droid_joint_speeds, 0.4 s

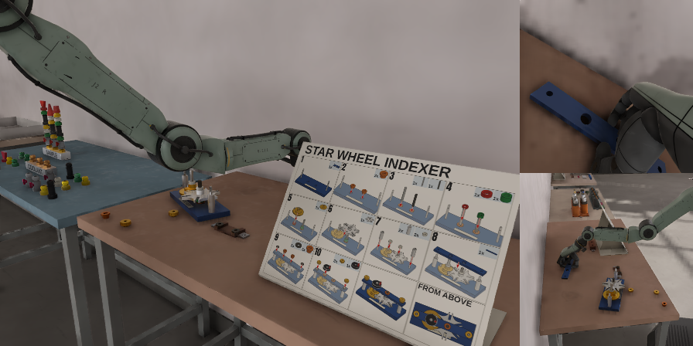R joints -6 41 50 -1 -54 1, 834 93 -3, 0 0 -100, 100 8 0, 17, tips 22 30 128, 23 80 130, 8 52 83, -13 49 75. Torso joints 677. Base. Camera 107 -821 442, 47 84 -27, 87 -49 -1

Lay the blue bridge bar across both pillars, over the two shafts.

[0.00, -0.04, 0.13, 0.00, -0.09, 0.00, 0.98, 0.000, 0.000, 0.000, 0.000, 0.000, 0.000, 0.000, 0.000, -0.010, 0.000, 0.002, -0.007, 0.000, 0.000, 0.000, 0.000]
